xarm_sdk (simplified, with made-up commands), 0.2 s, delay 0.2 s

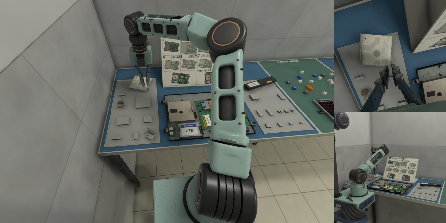R 582 184 916, -1 0 -100, -1 -100 0, 12. Base. Head -6 52. Camera -5 127 1399, 61 -6 -79, -10 -99 0
arm.set_servo_cartesian([582.2, 183.9, 915.6, 179.9, 0.5, -0.3])
arm.set_gripper_position(72)
base.move(0.0, 0.0, 0.0)
head.move(-5.9, 52.0)

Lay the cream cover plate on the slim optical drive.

arm.set_servo_cartesian([637.6, 258.9, 913.7, 179.8, 0.1, -16.5])
arm.set_gripper_position(68)
